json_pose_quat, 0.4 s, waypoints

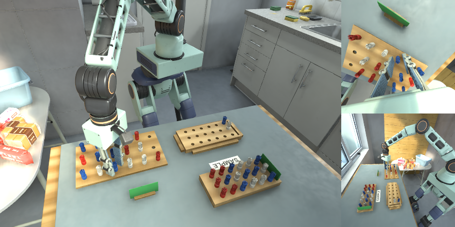R 426 -456 53, 0 0 -100, 50 -86 0, 30. Base. Camera 828 -549 563, -63 46 -63, 56 83 4
{"arm": {"position": [0.426, -0.456, 0.053], "rotation": [0.001, 0.966, 0.260, 0.000], "gripper": 0.030}, "base": [0.000, 0.000, 0.000]}

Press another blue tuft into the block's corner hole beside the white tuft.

{"arm": {"rotation": [0.000, 0.966, 0.260, 0.000], "gripper": 0.000}}
